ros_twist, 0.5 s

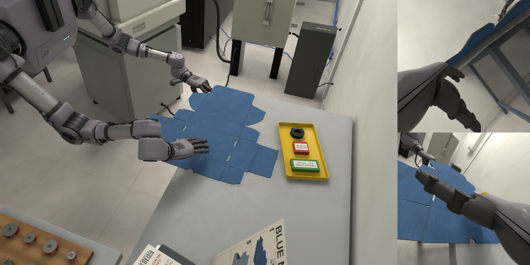R 619 -125 818, 9 17 -98, 49 85 19, 96, tips 120 30 46, 30 139 102, 5 154 102, -20 140 102, -44 122 86. L 544 377 700, 59 -24 -77, -71 29 -64, 96, tips 15 12 123, 26 -106 124, 5 -106 126, -11 -40 66, -27 -38 60. Base. Camera 898 -796 1695, -22 67 -71, 95 32 1

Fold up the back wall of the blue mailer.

right_twist: {linear: {x: -0.001, y: 0.001, z: 0.000}, angular: {x: 0.00, y: -0.01, z: 0.00}}
right_gripper: {position: 0.096}
right_thumb: {thumb_x: 0.000, thumb_y: 0.000, thumb_z: 0.000}
right_index: {index_x: 0.000, index_y: 0.000, index_z: 0.000}
right_middle: {middle_x: 0.000, middle_y: 0.000, middle_z: 0.000}
right_ring: {ring_x: 0.000, ring_y: 0.000, ring_z: 0.000}
right_little: {little_x: 0.000, little_y: 0.000, little_z: 0.000}
left_twist: {linear: {x: 0.001, y: -0.001, z: 0.000}, angular: {x: 0.00, y: 0.00, z: 0.00}}
left_gripper: {position: 0.096}
left_thumb: {thumb_x: 0.000, thumb_y: 0.000, thumb_z: 0.000}
left_index: {index_x: 0.000, index_y: 0.000, index_z: 0.000}
left_middle: {middle_x: 0.000, middle_y: 0.000, middle_z: 0.000}
left_ring: {ring_x: 0.000, ring_y: 0.000, ring_z: 0.000}
left_little: {little_x: 0.000, little_y: 0.000, little_z: 0.000}
cmd_vel: {linear: {x: 0.000, y: 0.000}, angular: {z: 0.000}}
